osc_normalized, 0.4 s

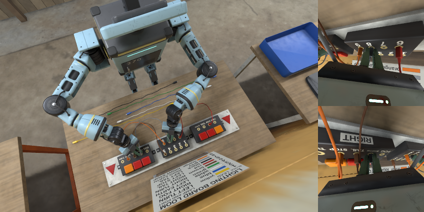R 613 -237 930, 57 31 -76, -48 88 -1, 11. L 620 -35 931, 56 -33 -76, 51 86 0, 11. Base. Camera 689 -137 1885, -30 13 -95, 40 91 0

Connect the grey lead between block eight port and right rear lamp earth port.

[0.000, 0.000, 0.000, 0.000, 0.000, 0.000, 0.53, 0.000, 0.000, 0.000, 0.003, 0.003, 0.001, 0.53, 0.000, 0.000, 0.000]
